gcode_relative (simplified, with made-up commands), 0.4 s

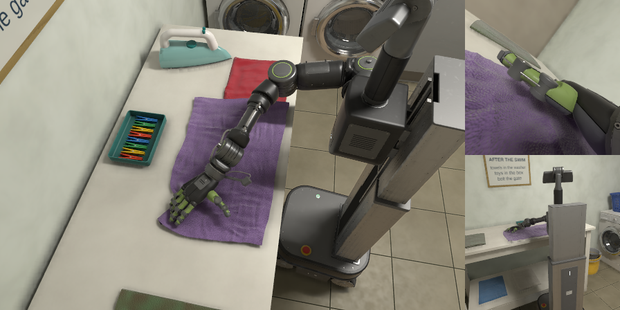R 456 343 605, 10 38 -92, 51 77 38, 83, tips 113 19 40, 28 123 96, 6 129 102, -14 113 100, -35 103 86. Camera 191 685 1560, 20 -51 -84, -95 -32 -3

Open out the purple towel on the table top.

G91 G1 X9.2 Y13.4 Z0.0
M100 (ring) -0.1 5.3 -1.2
M100 (little) -1.3 4.3 -2.3
